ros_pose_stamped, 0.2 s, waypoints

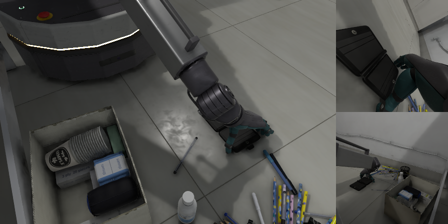R 761 201 9, 30 0 -95, -4 100 -2, 93, tips 15 -18 118, 21 111 115, 4 113 119, -13 113 115, -29 109 93. Camera 992 -187 622, -56 31 -77, 51 86 -2
pose: {position: {x: 0.7608, y: 0.2012, z: 0.0093}, orientation: {x: -0.023, y: 0.988, z: -0.005, w: 0.154}}
gripper: {position: 0.0931}
thumb: {thumb_x: 0.0148, thumb_y: -0.0176, thumb_z: 0.1181}
index: {index_x: 0.0211, index_y: 0.1112, index_z: 0.1146}
middle: {middle_x: 0.0039, middle_y: 0.1127, middle_z: 0.1190}
ring: {ring_x: -0.0126, ring_y: 0.1132, ring_z: 0.1148}
little: {little_x: -0.0286, little_y: 0.1088, little_z: 0.0934}

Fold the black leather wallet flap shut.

thumb: {thumb_x: 0.0148, thumb_y: -0.0086, thumb_z: 0.1221}
index: {index_x: 0.0211, index_y: 0.1022, index_z: 0.1196}
middle: {middle_x: 0.0038, middle_y: 0.1027, middle_z: 0.1230}
ring: {ring_x: -0.0126, ring_y: 0.1062, ring_z: 0.1188}
little: {little_x: -0.0286, little_y: 0.1018, little_z: 0.0984}
